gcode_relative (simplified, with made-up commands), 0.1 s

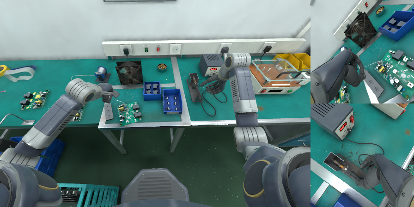R 586 -314 92, 23 59 -78, 17 -81 -56, 40, tips 15 19 124, 21 74 125, 4 74 125, -12 75 122, -28 77 109. L 508 220 92, 4 5 -100, -99 10 -4, 0, tips 17 -42 107, 19 -51 108, 6 -44 65, -10 -42 57, -21 -41 52. Base. Head -2 54. Camera 106 -3 606, 58 -2 -81, -4 -100 0

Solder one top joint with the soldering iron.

T1 G91 G1 X-0.1 Y1.0 Z-0.8 A0.0 B0.0 C0.0 S39.9
